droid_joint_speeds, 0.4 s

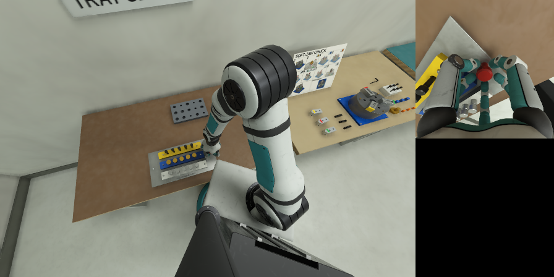R joints -51 34 134 0 11 -156, 279 273 49, 0 0 -100, -89 -45 0, 39, tips 0 -27 147, 26 -8 147, 16 22 146, -17 23 146, -26 -8 147. Torso joints 803. Base. Head 18 66. Camera -2 207 875, 39 12 -91, 30 -95 0

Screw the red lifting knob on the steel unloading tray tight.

[0.00, 0.00, 0.00, -0.01, 0.01, -0.43, 0.83, 0.000, 0.011, 0.000, -0.011, 0.005, 0.000, -0.009, -0.009, 0.000, 0.008, -0.011, 0.000, 0.011, 0.002, 0.000, 0.000, 0.000, 0.000, 0.000, 0.00, 0.00]
